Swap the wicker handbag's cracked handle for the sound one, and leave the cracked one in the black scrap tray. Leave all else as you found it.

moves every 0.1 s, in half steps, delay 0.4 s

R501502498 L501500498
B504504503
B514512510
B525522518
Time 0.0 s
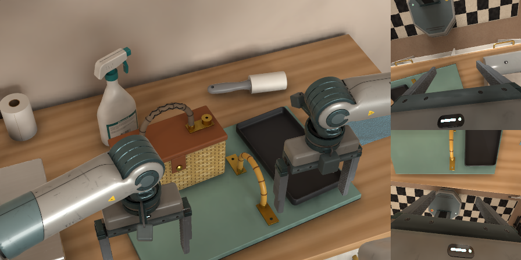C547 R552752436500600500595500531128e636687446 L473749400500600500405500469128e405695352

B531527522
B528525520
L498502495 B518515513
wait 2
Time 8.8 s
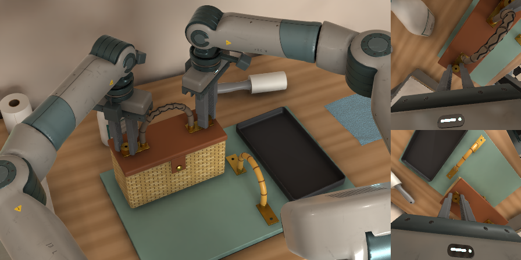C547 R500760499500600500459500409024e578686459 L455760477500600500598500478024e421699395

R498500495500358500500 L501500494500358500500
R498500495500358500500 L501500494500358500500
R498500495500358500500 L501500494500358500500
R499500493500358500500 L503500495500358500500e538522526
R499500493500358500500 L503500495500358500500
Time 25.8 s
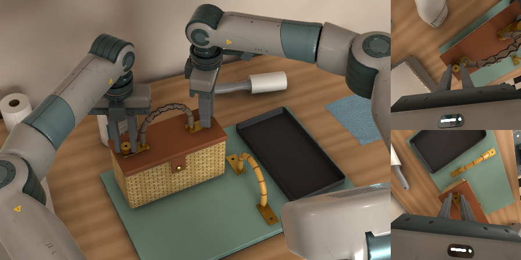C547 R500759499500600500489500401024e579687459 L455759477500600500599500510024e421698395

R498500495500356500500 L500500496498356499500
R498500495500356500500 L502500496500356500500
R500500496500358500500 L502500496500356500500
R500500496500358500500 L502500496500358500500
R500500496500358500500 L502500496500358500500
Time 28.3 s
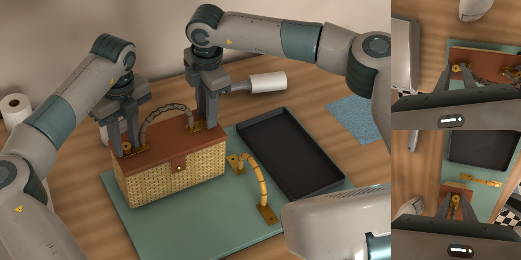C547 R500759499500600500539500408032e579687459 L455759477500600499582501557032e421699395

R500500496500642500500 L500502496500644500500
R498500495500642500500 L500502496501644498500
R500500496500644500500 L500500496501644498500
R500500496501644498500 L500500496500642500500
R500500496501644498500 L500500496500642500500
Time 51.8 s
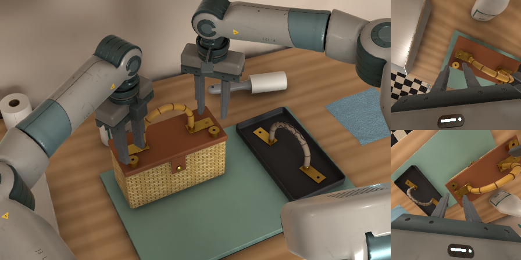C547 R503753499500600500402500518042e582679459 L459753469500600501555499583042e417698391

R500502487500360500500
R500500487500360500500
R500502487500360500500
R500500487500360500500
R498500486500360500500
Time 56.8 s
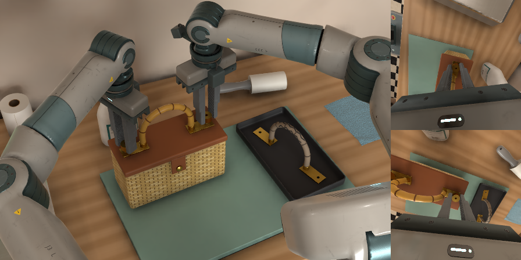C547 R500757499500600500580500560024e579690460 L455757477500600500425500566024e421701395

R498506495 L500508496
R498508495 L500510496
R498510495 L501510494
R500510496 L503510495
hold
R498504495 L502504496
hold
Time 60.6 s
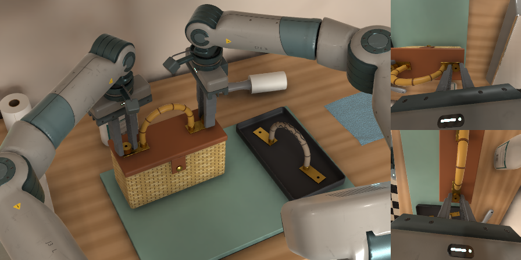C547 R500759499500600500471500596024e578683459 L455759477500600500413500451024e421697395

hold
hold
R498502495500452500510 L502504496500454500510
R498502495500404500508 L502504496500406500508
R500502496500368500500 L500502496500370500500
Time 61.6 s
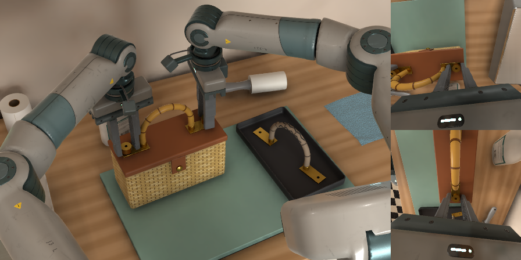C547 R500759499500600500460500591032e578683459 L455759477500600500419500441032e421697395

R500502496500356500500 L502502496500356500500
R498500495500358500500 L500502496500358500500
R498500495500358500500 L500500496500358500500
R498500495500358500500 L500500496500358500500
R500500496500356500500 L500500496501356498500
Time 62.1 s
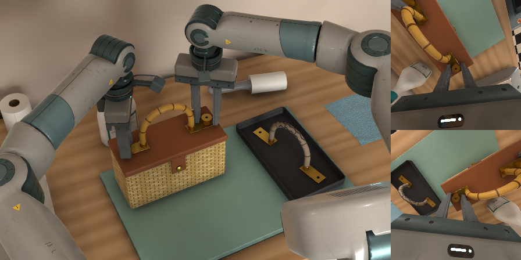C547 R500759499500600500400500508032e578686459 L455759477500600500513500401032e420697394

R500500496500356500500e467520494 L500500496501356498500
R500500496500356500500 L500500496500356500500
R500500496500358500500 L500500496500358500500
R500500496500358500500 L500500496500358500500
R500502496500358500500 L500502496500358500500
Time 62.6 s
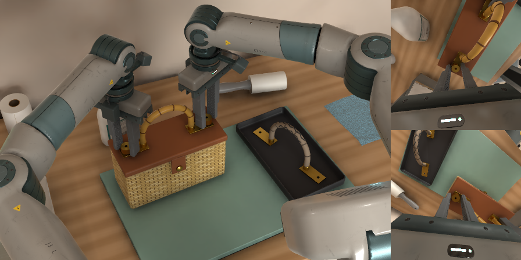C547 R500759499501600500445500417032e578688459 L455759477500600500593500463032e421698395

R498502495500356500500 L500502496500356500500
R498500495500356500500 L502502496500356500500
R498500495498356499500 L502500496501356498500
R500500496498358499500 L500502496501358498500
R500500496500358500500 L498502495500358500500
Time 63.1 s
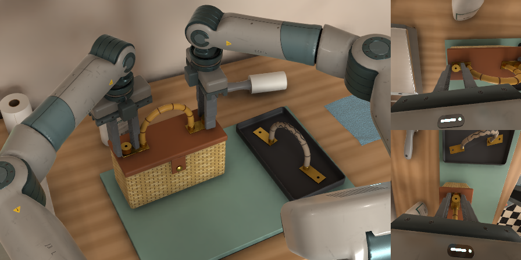C547 R500759499500600500546500411032e579688459 L455759477500600500577500564032e421699394

R500500496500358500500 L500502496498358499500
R500500496500364500500 L502500496498362499500
R500500496500434500500 L502500496500434500500
R498500495501526498468 L500500496500526500468
R498500495501598498500 L500500496500600500500
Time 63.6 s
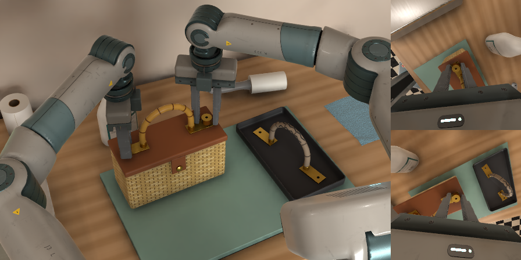C547 R500759499500600500600500498032e579690459 L455760477500600500481500598032e421700394

R498500495500632500500e463504493 L500500496500632500500
R498500495502640501500 L500500496500640500500
R500500496502642501500 L500500496501642498500
R500500496502642501500 L499500497501642498500
R498500495500644500500 L499500497500644500500
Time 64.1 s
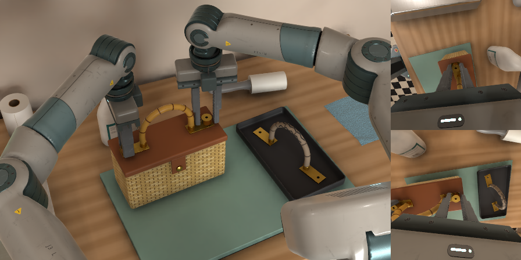C547 R500759499501600500600499506032e578690459 L455760477500600500474500597024e421700395

R498500495500644500500 L499500497502644501500
R498500495502644501500 L500500496503644499500
R500500496502642501500 L500500496503642499500
R500500496500642500500 L502500496503642499500
R500500496502644501500 L502500496501644498500
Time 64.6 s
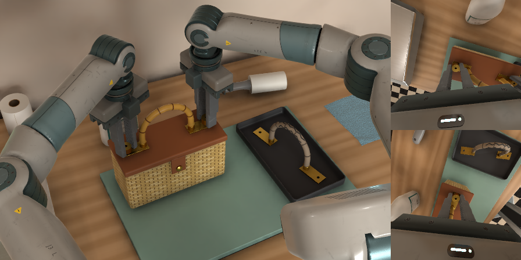C547 R500759499500600500553500415024e578688459 L455760477500600500572500570024e421700395

R500500496503644499500 L502500496500644500500
R500500496501644498500 L502500496500644500500
R498500495501642498500 L502500496501644498500
R498500495501642498500 L502500496501644498500
R498500495503644499500 L502500496501642498500
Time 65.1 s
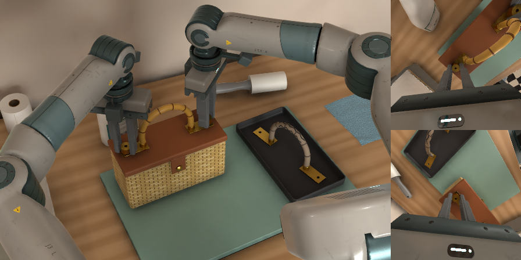C547 R500760499500600500451500413024e578687459 L455760477500600500596500471024e421699394

R498500495501644498500 L503500495500642500500
R500500496501644498500 L505500496500644500500
R500500496500642500500 L505500496500644500500
R500500496500642500500 L503500495501644498500
R500500496501644498500 L503500495501644498500
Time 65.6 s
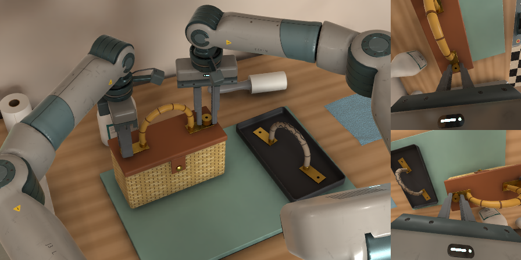C547 R500760499500600500400500501024e578686459 L455760477500600500520500402024e421698394

R498500495501644498500 L503500495500644500500
R498500495501644498500 L503500495500642500500
R500500496500614500500 L503500495500614500500
R500500496500568500500 L503500495501568498500
hold
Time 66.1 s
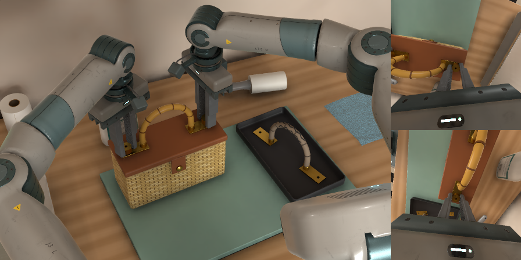C547 R500760499500600500443500582024e578684459 L455760477500600500431500428024e421697394

hold
hold
hold
R498500495500452500510 L501500494500452500510
R498500495500404500509 L501500494500404500508
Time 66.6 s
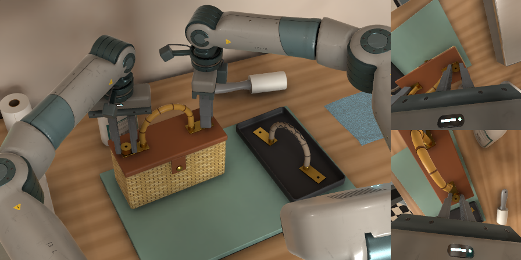C547 R500760499500600500512500599024e578683458 L455760477500600500400500491024e421697394

R500500496500370500500e463526497 L500500496500370500500
R500502496500360500500 L500500496501360498500
R500500496500358500500 L500500496501358498500
R500500496500358500500 L500500496501356498500
R500500496500358500500 L500500496500356500500
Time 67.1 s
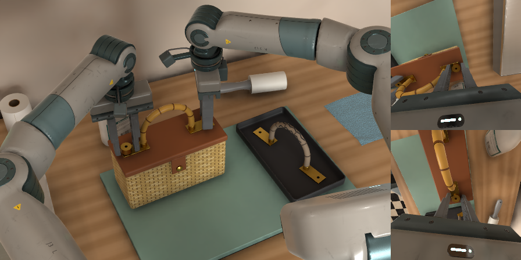C547 R500760499500600500479500598034e578683459 L455760477500600500409500460032e421697394

R500500496500356500500 L500500496498356499500
R498500495502356501500 L500500496500358500500
R498498495500356500500 L500500496501358498500
R499500493500358500500 L500500496500358500500
R498500495500358500500 L500500496501356498500
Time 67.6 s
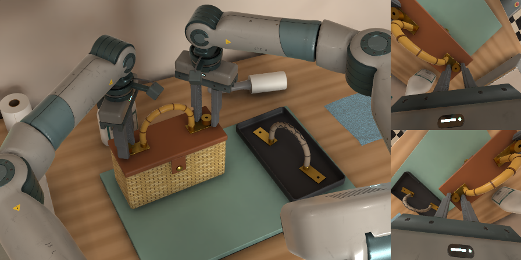C547 R500760499500600499405500530033e578685459 L455759477500600500491500400032e420697394

R500500496500358500500 L500502496500356500500
R500500496500356500500 L500502496500356500500
R500500496500356500500 L500502496500358500500
R500500496500356500500 L500500496500358500500
R500500496500358500500 L500500496500358500500
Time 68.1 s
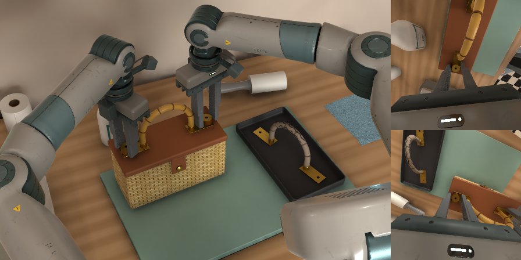C547 R500759499500600500428500430033e578687459 L455759477500600500583500444032e421698394

R498500495500358500500 L500500496500356500500
R498500495500358500500 L502500496501356498500
R498500495500356500500 L502500496501356498500
R500502496500356500500 L500500496500358500500
R500502496500358500500 L500502496498358499500
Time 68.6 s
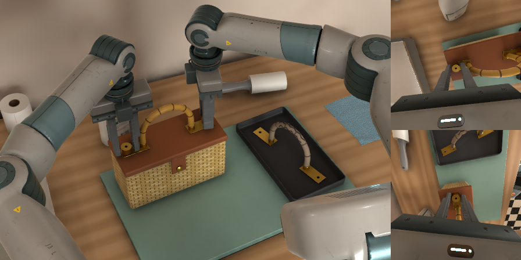C547 R500759499500600500527500404033e579689459 L455759477500600500589500546032e421699394

R500500496500358500500 L500502496498358499500
R500500496500358500500e462512494 L500502496500356500500
R500500496501362498468 L500500496500362500500
R500498496501434498500 L500500496500434500500
R498498495501526498500 L500500496500526500468
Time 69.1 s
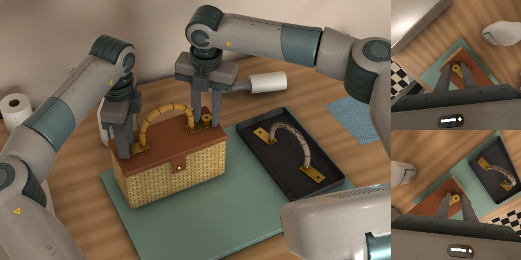C547 R500760499500600500597500477033e579690460 L455759477500600500502500600032e421700394

R498498495500600500500 L500500496500600500500
R498498495500632500500 L500500496500632500500
R498498495500640500500 L500500496500640500500
R498498495500642500500 L500500496500642500500
R498498495500642500500 L500500496502644501500
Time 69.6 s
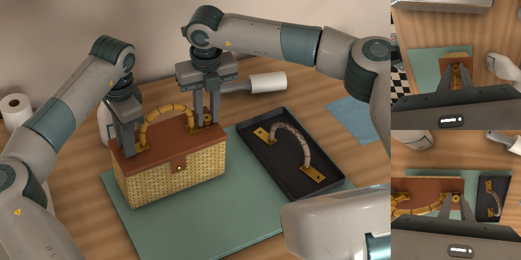C547 R500760499500600500597500525024e579690459 L455759477500600500455500590023e421701395

R498498495501644498500 L500500496502644501500
R498498495501644498500 L500500496500644500500
R498498495500644500500 L500500496500642500500
R498500495502642501500 L502500496501642498500
R498500495502642501500 L502500496501644498500
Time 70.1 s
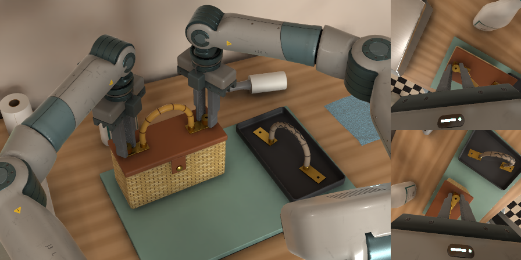C547 R500760499500600500570500429024e579689459 L455760477500600500555500583023e421699395

R498500495500644500500 L502500496501644498500
R498500495500644500500 L502500496501644498500
R498500495501644498500 L502500496501642498500
R498500495501642498500 L502500496501642498500
R498500495501642498500 L500500496501644498500
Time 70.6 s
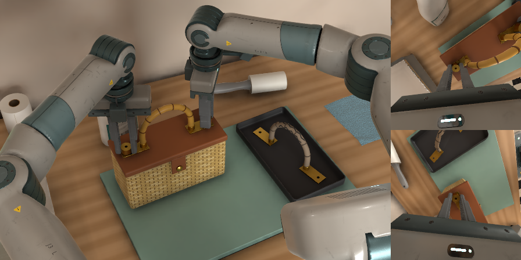C547 R500760499500600500471500404024e579688459 L455760477500600500600500492023e421699394

R498500495503642499500e461504493 L500500496501644498500
R498500495503644499500 L502502496501644498500
R498500495503644499500 L502500496500642500500
R500500496500644500500 L502500496500642500500
R500500496500642500500 L502500496500644500500
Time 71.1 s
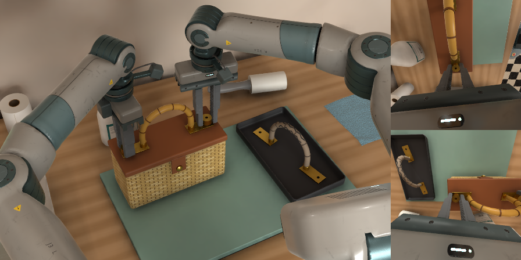C547 R500760499500600499402500479024e578687459 L455760477500600500540500409023e421698394

R500500496500642500500 L500502496500644500500
R500500496500644500500 L500502496500644500500
R498500495500644500500 L500502496500642500500
R498500495500614500500 L500502496501614498500
R500500496500568500500 L500500496501568498500
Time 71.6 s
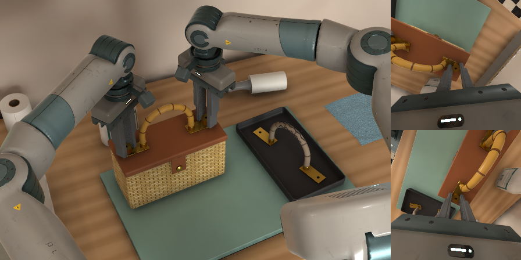C547 R500760499500600500435500576024e578684459 L455760477500600500439500421023e421697394

hold
hold
hold
hold
R500500496500452500510 L500500496500452500510
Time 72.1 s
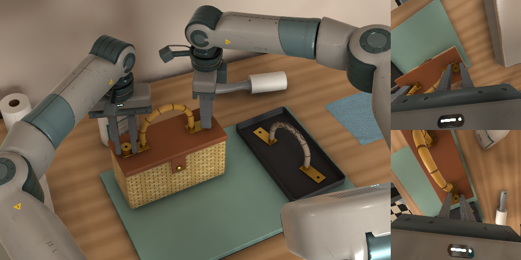C547 R500760499500600500511500599024e578682458 L455760477500600500400500490023e421697394

R500500496500404500508 L500500496500404500509
R500498496500370500500 L502500496501370498500
R500500496500360500500 L502502496501360498500
R499500493500358500500 L500502496501358498500
R499500493500358500500 L500500496500358500500
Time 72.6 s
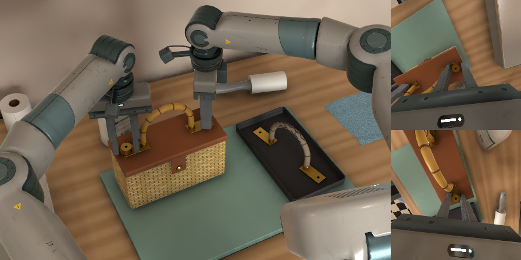C547 R500760499500600500498500600034e578682458 L455760477500600500403500478033e421697394

R500500496500358500500 L500500496500358500500
R500498496500358500500 L500500496500356500500
R500500496500356500500 L500500496500356500500
R498500495500356500500 L500500496500356500500
R498500495500356500500 L500500496501358498500
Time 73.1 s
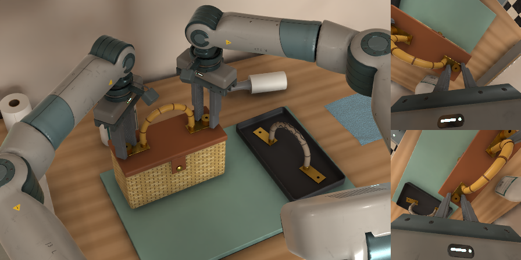C547 R500760499500600500413500549032e578685459 L455760477500600500470500405032e420697394

R498502495500358500500 L500500496501358498500
R500500496500358500500 L500500496500358500500
R500500496500358500500 L500500496500356500500
R500500496500356500500 L502502496500356500500
R500500496500356500500e467516494 L500502496500356500500
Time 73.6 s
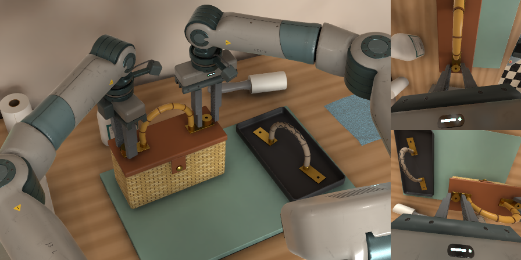C547 R500760499501600500415500447032e578687459 L455760477500600500569500428032e421698394

R498500495500356500500 L500500496500358500500
R498500495500358500500 L500500496500358500500
R500500496500358500500 L500500496500358500500
R500500496500358500500 L500502496501356498500
R500500496500356500500 L502500496501356498500
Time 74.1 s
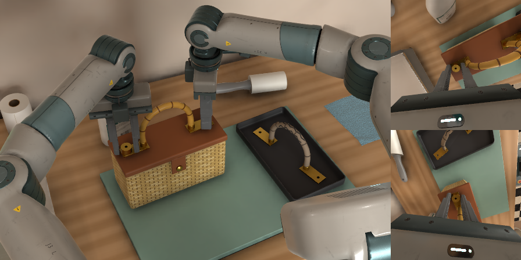C547 R500760499500600500506500400032e578688459 L455760477500600500596500526032e421698394

R498500495500356500500 L500500496500356500500
R498500495500356500500 L500500496500358500500
R500500496501358498500 L500502496498358499500
R500500496501364498468 L500502496500364500500
R500500496501434498500 L500502496500432500500
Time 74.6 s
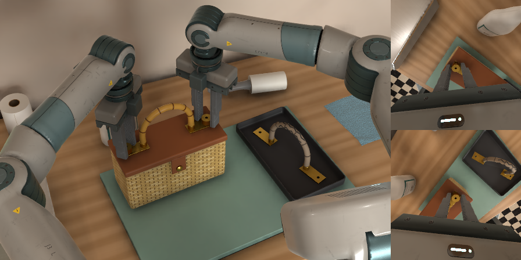C547 R500759499500600500590500457032e579689459 L455759477500600500523499597032e420699394

R498500495500526500500 L501500494500526500468
R498500495500600500500 L500500496500600500500
R498500495500632500500 L500500496500632500500
R498500495500640500500 L500500496500640500500
R500500496500642500500 L500500496500642500500
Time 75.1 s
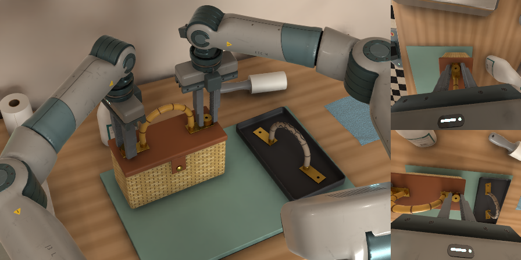C547 R500760499500600500593500538024e579690460 L455760477500600500444500583032e421700395

R500500496500644500500 L500500496500644500500
R500500496500644500500e465510494 L500500496500644500500
R500500496500644500500 L500500496500644500500
R498500495500642500500 L500500496500642500500
R498500495500642500500 L500500496500642500500
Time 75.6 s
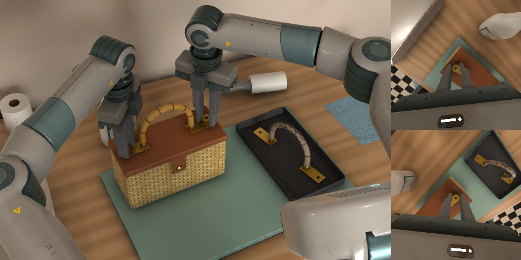C547 R500760499500600500584500445024e579690459 L455760477500600500536500593023e421699394

R498500495502644501500 L500500496500642500500
R498500495502644501500 L500500496500644500500
R500500496500644500500 L502500496502644501500
R500500496500642500500e462510494 L502500496502644501500
R500500496501642498500 L502500496500644500500
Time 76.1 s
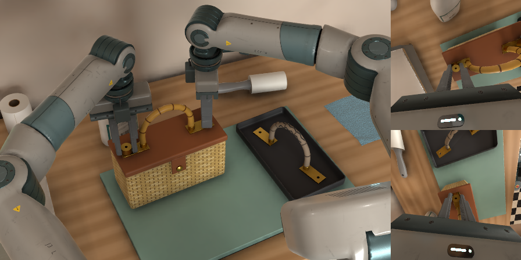C547 R500760499500600500492500400024e578688459 L455760477500600500599500513023e421698394

R498500495501642498500 L502500496500644500500
R498500495501644498500 L502500496501642498500
R498500495503644499500 L502500496501642498500
R498500495503644499500 L502500496501644498500
R498500495501644498500 L502500496501644498500
